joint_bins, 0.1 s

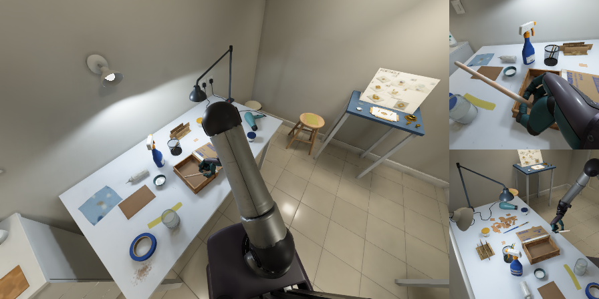R joints -17 50 -25 113 -83 -70 83, 451 164 155, -37 58 -73, 84 54 1, 0, tips 19 36 106, 19 56 107, 6 45 63, -10 43 55, -22 42 51. Torso joints 726. Base. Camera 18 138 849, 64 -14 -76, -21 -98 0

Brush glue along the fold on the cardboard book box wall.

128 128 128 128 128 128 128 1 128 128 128 128 128 128 128 128 128 128 128 128 128 128 128 128 128 128 128
